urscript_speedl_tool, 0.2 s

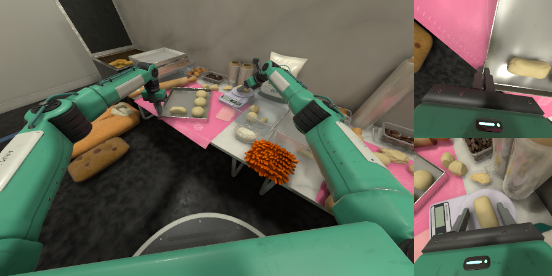R 226 412 834, -45 71 54, 77 0 64, 64. L -262 446 633, 1 100 0, 100 -1 -9, 4. Camera 473, 0 72 69, 100 0 0

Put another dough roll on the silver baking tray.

speedl(in_tool([0.000, 0.002, 0.000, 0.00, 0.00, 0.00]), a=5) # right
rq_move(179) # right
speedl(in_tool([0.000, 0.000, 0.000, 0.00, 0.00, 0.00]), a=5) # left
rq_move(255) # left
